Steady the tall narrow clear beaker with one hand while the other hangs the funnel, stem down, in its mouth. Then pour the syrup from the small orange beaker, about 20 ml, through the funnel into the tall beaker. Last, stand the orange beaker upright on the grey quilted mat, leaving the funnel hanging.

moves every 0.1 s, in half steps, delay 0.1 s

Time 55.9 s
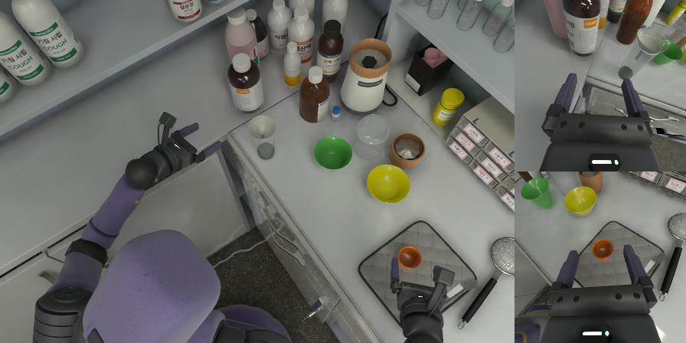C565 R564709294518549585598500479068e520714221 L457706371565536567573496432068e392712301

hold
hold
hold
hold
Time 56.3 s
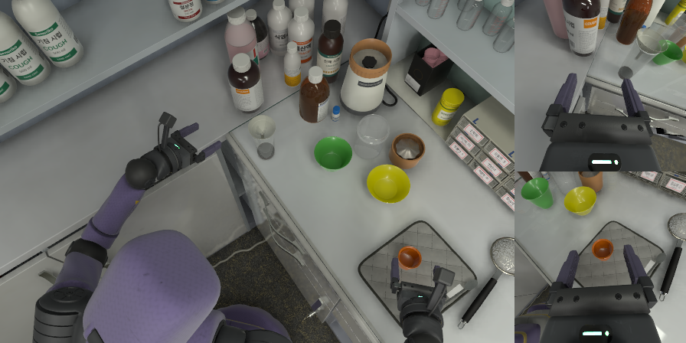C565 R564709294518549585598500479068e520714221 L457706371565536567573496432068e392712301

done
